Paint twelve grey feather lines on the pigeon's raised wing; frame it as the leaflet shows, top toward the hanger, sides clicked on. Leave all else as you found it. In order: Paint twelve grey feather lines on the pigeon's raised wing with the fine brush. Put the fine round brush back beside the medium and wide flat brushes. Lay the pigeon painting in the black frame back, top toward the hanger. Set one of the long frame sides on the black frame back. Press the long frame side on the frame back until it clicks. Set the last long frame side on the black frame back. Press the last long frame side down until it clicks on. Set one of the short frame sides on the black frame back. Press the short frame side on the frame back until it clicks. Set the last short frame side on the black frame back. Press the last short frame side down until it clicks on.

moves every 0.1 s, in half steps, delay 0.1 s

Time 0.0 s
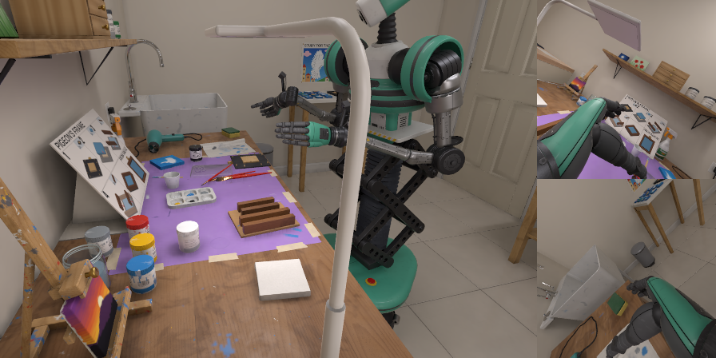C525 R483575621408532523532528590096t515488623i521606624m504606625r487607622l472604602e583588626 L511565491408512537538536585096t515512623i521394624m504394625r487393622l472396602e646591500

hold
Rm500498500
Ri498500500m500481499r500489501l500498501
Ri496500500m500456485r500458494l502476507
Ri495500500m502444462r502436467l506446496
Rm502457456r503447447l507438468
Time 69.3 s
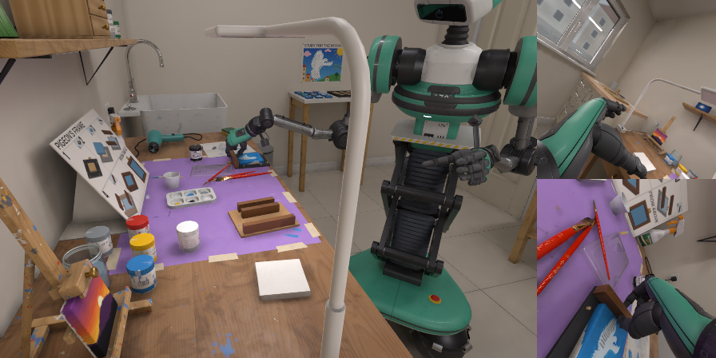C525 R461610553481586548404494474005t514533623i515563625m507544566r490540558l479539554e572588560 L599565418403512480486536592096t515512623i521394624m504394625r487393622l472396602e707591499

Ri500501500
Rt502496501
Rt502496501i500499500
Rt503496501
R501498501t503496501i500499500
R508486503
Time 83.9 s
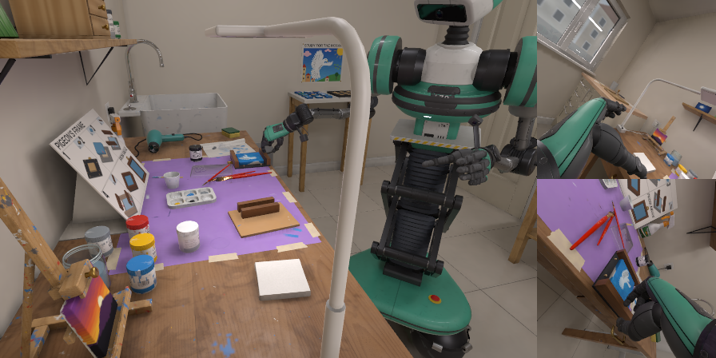C525 R497607562481586548403492476012t515528624i515567625m506543573r490540566l479539559e598570596 L599565418403512480486536592096t515512623i521394624m504394625r487393622l472396602e707591499

R504530502
R501530501i501496500
Ri501495500
Ri501494500
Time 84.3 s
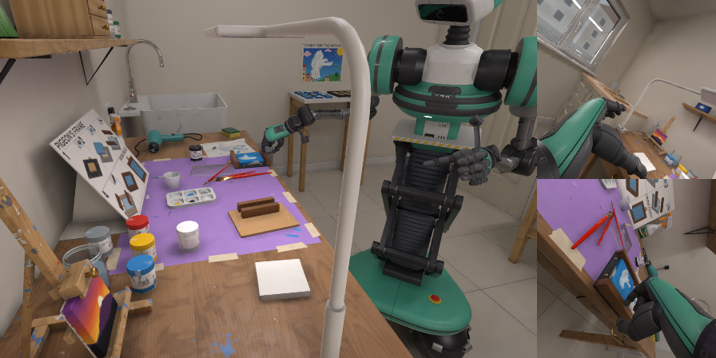C525 R498608562479585548404490476013t515528624i514569625m507543574r490540566l479539559e599570596 L600565418403512480485536592096t515512623i521394624m504394625r487393622l472396602e707591499

R499520501
R496500501i501493499
R495480491499494490500
R495462474500484494500i501493499
R498452453500474497500i500501500
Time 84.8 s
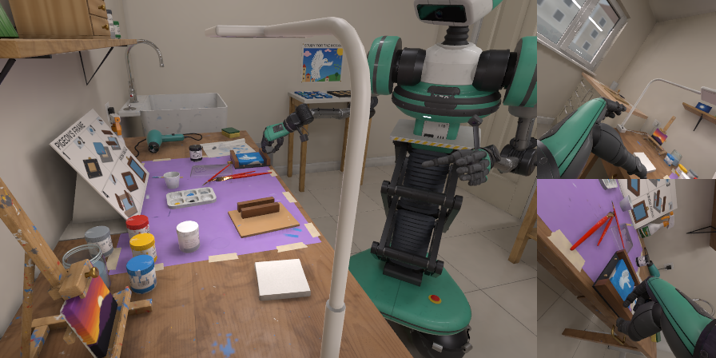C525 R497607562481586548404493475010t515528624i515563625m507543574r490540566l479539559e597570596 L599565418403512480486536592096t515512623i521394624m504394625r487393622l472396602e707591499

R500460435500464497500i500503500
R498472415501458499500e458480517
R496484401501454499500
R495490388500450497500
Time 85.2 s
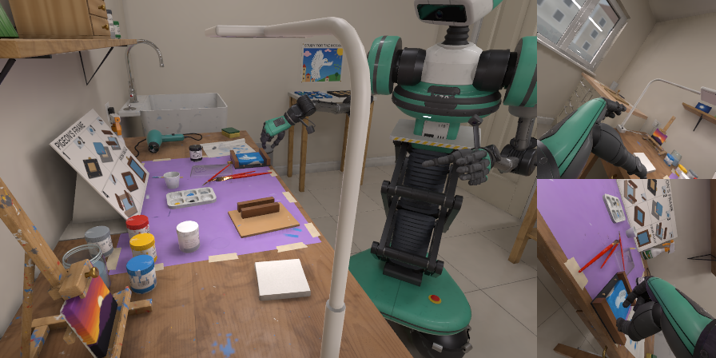C525 R497599549472586543412495453011t515528624i516564625m507543574r490540566l479539559e591567599 L599565418403512480486536592096t515512623i521394624m504394625r487393622l472396602e707591499

R495492385500448497500
R495492382500448500500
R495492382500448500500
R494494384499448499500e412480481
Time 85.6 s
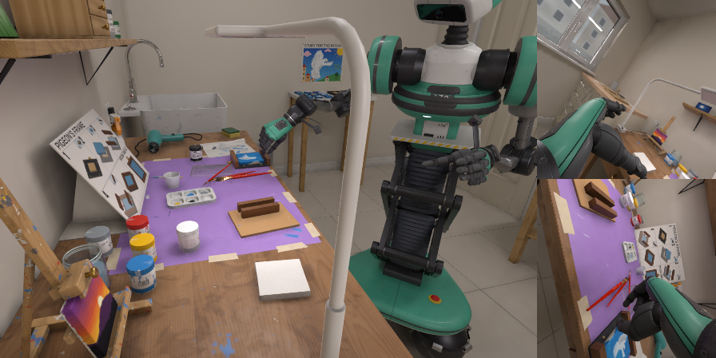C525 R496597525459586531434497425011t515528624i516565625m507543574r490540566l479539559e576565598 L599565418403512480486536592096t515512623i521394624m504394625r487393622l472396602e707591499

R494498384500448497500e405472476
R494502384501448499500
R494504384500446500500
R494504384499446499500
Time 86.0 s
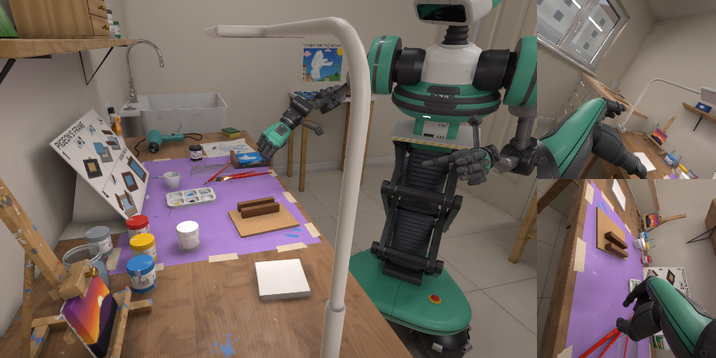C525 R495597500452586516466499406011t515528624i516565625m507543574r490540566l479539559e557560593 L599565418403512480486536592096t515512623i521394624m504394625r487393622l472396602e707591499

R495506382499446499500
R493506392500450500500
R493506412500458500500
R492504429499464499500
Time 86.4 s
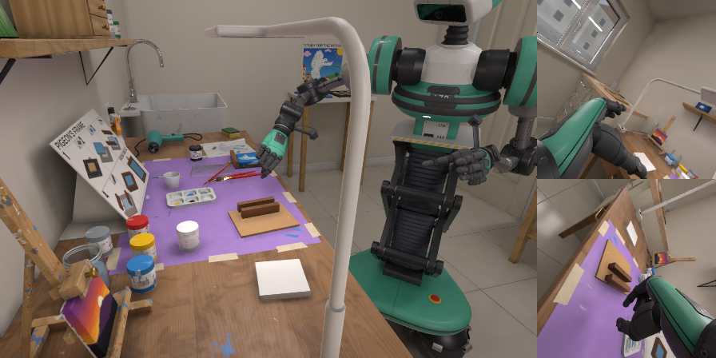C525 R494598476449586498503500400011t515528624i516565625m506543574r490540566l479539559e537548581 L599565418403512480485536592096t515512623i521394624m504394625r487393622l472396602e707591499

R491506437499468499500e467484452
R491512443499472499500
R495520447499474499500
R498524456499478501500
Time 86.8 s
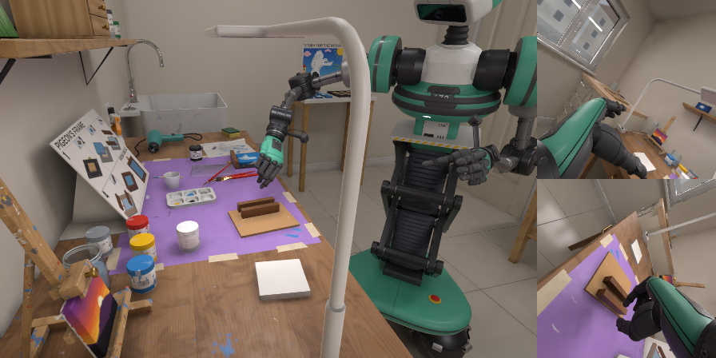C525 R493600462451587488526501403011t515528624i516565625m507543574r490540566l479539559e529544571 L599565418403512480486536592096t515512623i521394624m504394625r487393622l472396602e707591499

R500518470499484501500
R502508485
hold
hold
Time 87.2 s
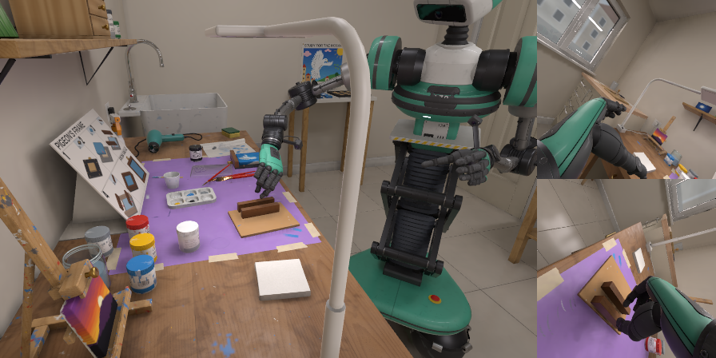C525 R492604455453586482537500407011t515528624i516565625m506543574r490540566l479539559e530551564 L599565418403512480486536592096t515512623i521394624m504394625r487393622l472396602e707591499

R499502501
R490512501500498500500
R483526499
R486530499500498497500
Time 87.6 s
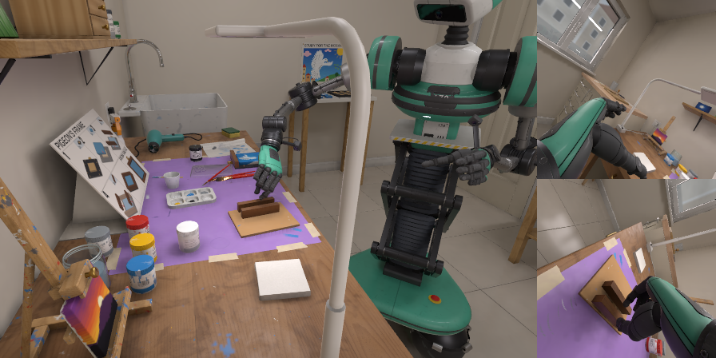C525 R491605455453586481537500407011t515528624i516565625m507543574r490540566l479539559e530551564 L599565418403512480486536592096t515512623i521394624m504394625r487393622l472396602e707591499

R492526500
R497514500500500500500
hold
R501500501
